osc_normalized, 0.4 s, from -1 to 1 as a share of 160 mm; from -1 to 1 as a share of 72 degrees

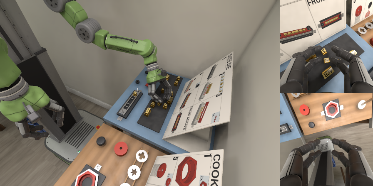R 425 -210 192, 4 3 -100, -24 -97 -4, 30, tips 18 -23 147, 18 22 146, -18 22 146, -18 -23 147. L 678 171 64, 56 -39 -73, -58 -82 0, 24, tips 18 20 147, 18 -20 146, -18 -20 146, -18 20 146. Base. Camera 766 -280 566, -30 63 -72, 90 45 2

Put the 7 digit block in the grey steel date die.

[0.000, 0.000, 0.000, 0.000, 0.000, 0.000, 0.53, 0.000, 0.000, 0.000, 0.000, 0.000, 0.000, 0.000, 0.000, 0.000, 0.000, 0.000, 0.000, -0.002, 0.002, -0.087, 0.000, 0.000, 0.000, 0.62, 0.000, 0.000, 0.000, 0.000, 0.000, 0.000, 0.000, 0.000, 0.000, 0.000, 0.000, 0.000, 0.000, 0.000, 0.000]
